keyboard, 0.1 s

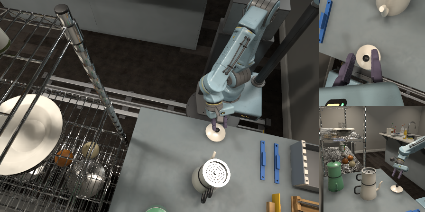R 238 802 308, 17 76 -63, -97 0 -25, 36. Camera 918, 0 89 45, 100 0 0

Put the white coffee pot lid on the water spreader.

> d2 f7 w8 q2
